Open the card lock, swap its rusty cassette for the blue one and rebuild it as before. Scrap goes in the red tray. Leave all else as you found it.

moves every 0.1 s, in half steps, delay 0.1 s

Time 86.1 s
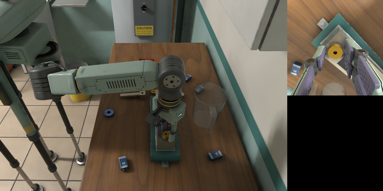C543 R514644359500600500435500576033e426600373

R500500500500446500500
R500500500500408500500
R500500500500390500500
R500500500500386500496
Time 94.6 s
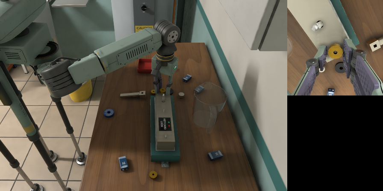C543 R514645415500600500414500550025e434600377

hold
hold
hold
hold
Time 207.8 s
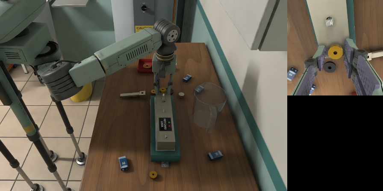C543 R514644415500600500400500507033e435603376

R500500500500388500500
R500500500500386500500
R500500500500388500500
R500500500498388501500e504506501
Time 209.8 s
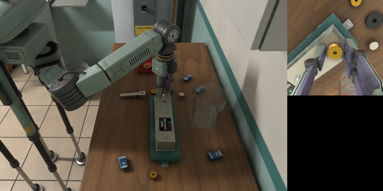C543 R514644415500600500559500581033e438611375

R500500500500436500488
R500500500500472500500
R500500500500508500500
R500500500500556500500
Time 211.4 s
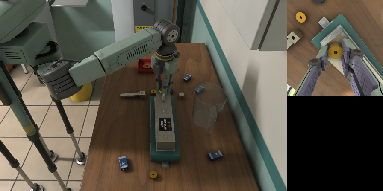C543 R514644415500600500568500426024e435602377

R502500499500614500500e502502499
R502500499500612500500e504506499
R501500497500612500500
R501500497500614500500e500502500
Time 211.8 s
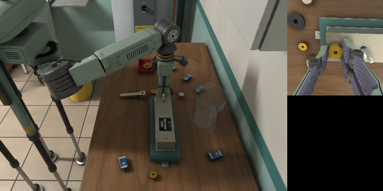C543 R514644415499600500491500400023e435602377

R501500497498614501500e500500500
R501500497500612500500e503506497
R499500498500616500500e497498499
R499500498500612500500e500500500
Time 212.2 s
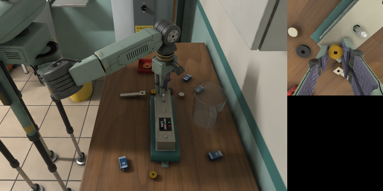C543 R514644415500600501420500440024e435602377

R499500498498614501500e498498501
R499500498500616500500e502502499
R499500498500610500500e502502499
R499500498500592500500
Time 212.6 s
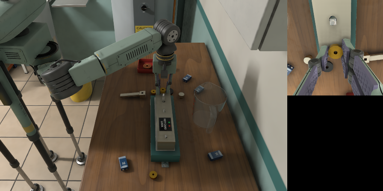C543 R514644415500600500402500519023e434602377

R500500500500568500500
R500500500500538500500
hold
R500500500500502500500
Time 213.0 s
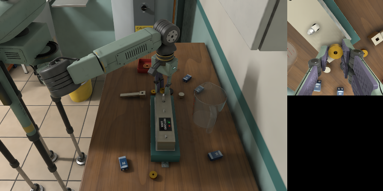C543 R514644415501600500424500565023e434600377

hold
R500500500501498502510
R498500501501488502500
R498500501498470501500
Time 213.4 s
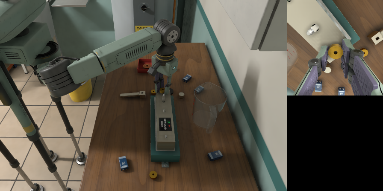C543 R514644415500600501424500564023e434600377

R498500501498436501500
R498500501500404500500
R500500500500388500500
R500502500500386500500
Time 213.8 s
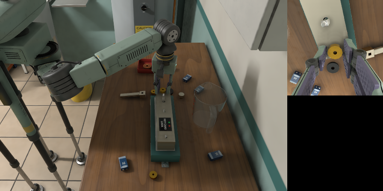C543 R514644415500600500402500517034e435603376

R500502500500386500500e517536493
R499500498500388500500
R500500500500388500500
R500500500500386500500e500500500
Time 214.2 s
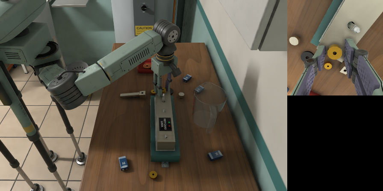C543 R514644415500600500421500439034e438610375

R500500500498388501500
R500498500499390498500e501508497
R501500502500386500500e498498501
R500502500500388500500
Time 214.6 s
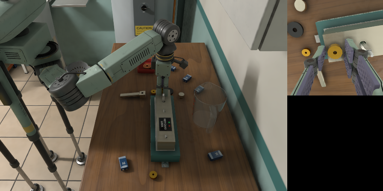C543 R514644415500600500492500400034e439611374

R500500500500388500500e497500499
R500500500500388500500e497496499
R500500500500390500500
R500500500500386500500e498496501
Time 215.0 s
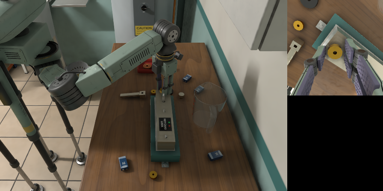C543 R514644415500600500568500427034e438611375

R500500500500388500500
R500498500500390500500e500502500
R500500500500390500500e498496501
R500502500500386500500
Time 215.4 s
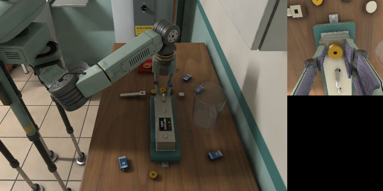C543 R514644415500600500600500500034e438611374

R500500500500386500500e498498501
R502500499500388500500e496492501
R500498500500386500500
R500500500500390500500e498496501
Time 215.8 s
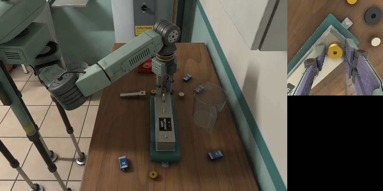C543 R514644415500600500567500574034e438610375

R500502500500412500500
R499498498500438500487
hold
R500502500500508500500e496492501
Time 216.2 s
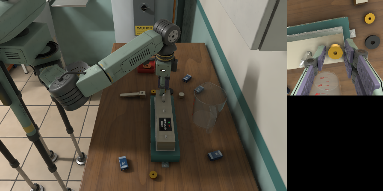C543 R514644415500600500516500599032e439611375

R500502500500556500500
R500500500500594500500
R500500500500612500500
R500500500500614500496
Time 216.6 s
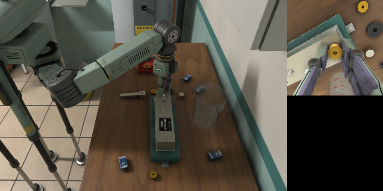C543 R514644415500600501559500581024e437608375

R500500500500612500500
R500500500500612500500
R500500500500616500500e495486504
R500500500500614500500
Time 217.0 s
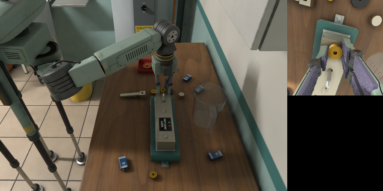C543 R514644415500600501599500511023e434602376

R500500500500612500500e502502499
R500500500500614500500
R500500500500614500500e504506499
R500500500501612502500
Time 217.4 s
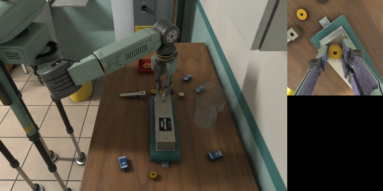C543 R514644415501600500575499434023e434601377

R500500500501614502500e502502499
R500500500500614500500e502502499
R500500500500614500500e501508497
R500500500500612500500e500502500
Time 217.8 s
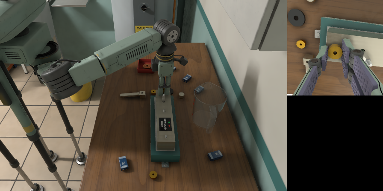C543 R514644415500600500502500400023e434601377

R500500500500614500500e499494503
R500500500500616500500e500500500
R500500500500614500500e500500500
R500500500500612500500e502504499
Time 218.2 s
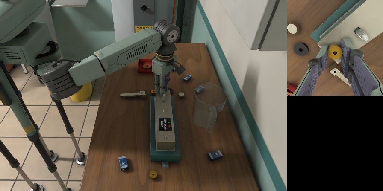C543 R514644415500600500426500432023e435602377

R500500500500612500500
R500500500500612500500e500500500
R500500500500612500500e500500500
R500500500500610500500
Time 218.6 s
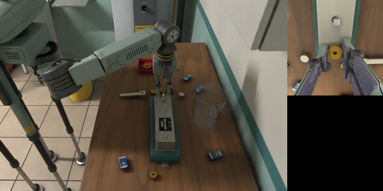C543 R514644415500600500400500508023e434601377

R500500500500594500500
R500500500500568500500
R500500500500540500500
hold
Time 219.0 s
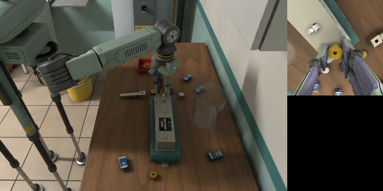C543 R514644415500600500423500564023e433597379

hold
hold
R500500500500486500510
R500500500500466500500
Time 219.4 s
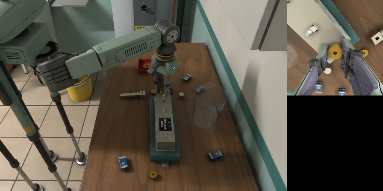C543 R514644415500600500424500565024e433597379

R500500500500434500500
R500500500500406500500e512534486
R500500500500390500500
R500502500500386500500
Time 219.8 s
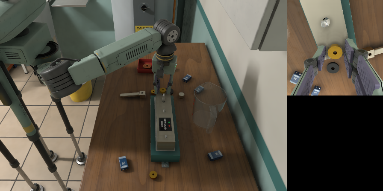C543 R514644415500600500401500517034e434601377

R500500500500388500500
R500500500500388500500
R500500500500386500500
R500500500500388500500
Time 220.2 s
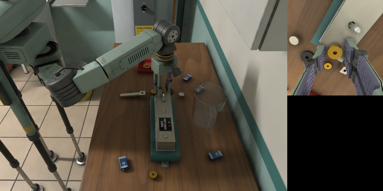C543 R514644415500600500421500439034e437607375

R500500500500386500500e506514498
R500500500500388500500e500502500
R500500500498386501500
R500500500500386500500e498496501
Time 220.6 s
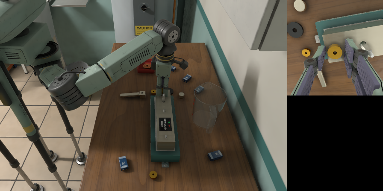C543 R514644415500600500492500400034e438611375

R500502500500388500500
R499500498499388498500e499504498
R500500500500388500500e498494501
R500500500500386500500
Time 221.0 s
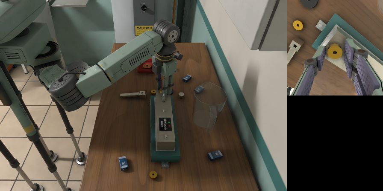C543 R514644415500600500568500427034e438611374

R500498500500388500500e500498500
R500500500500390500500e498496501
R500500500500386500500
R500500500500386500500e498498501
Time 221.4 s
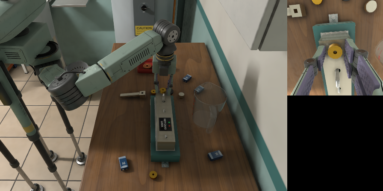C543 R514644415500600500600500501034e438610374

R500502500500388500500
R500500500500388500500e500500500
R501500502500388500500e496492501
R500500500500394500500
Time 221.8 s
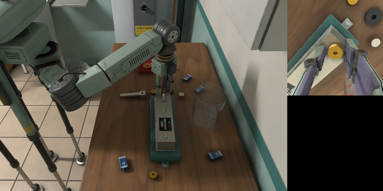C543 R514644415500600500567500574034e438611374

R500500500500410500500
R500500500500438500487
R500500500
R500498500500508500500
